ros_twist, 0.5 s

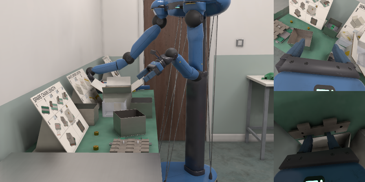R 609 -376 18, 17 32 -93, -88 47 0, 48. L 485 287 266, 81 -9 -57, -11 -99 0, 94. Base. Camera 1221 1735 512, -43 -88 -19, -90 44 -1

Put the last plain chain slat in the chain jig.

right_twist: {linear: {x: 0.001, y: 0.000, z: 0.000}, angular: {x: 0.00, y: 0.02, z: -0.01}}
right_gripper: {position: 0.003}
left_twist: {linear: {x: 0.000, y: 0.000, z: 0.000}, angular: {x: 0.00, y: 0.00, z: 0.00}}
left_gripper: {position: 0.094}
cmd_vel: {linear: {x: 0.000, y: 0.000}, angular: {z: 0.000}}
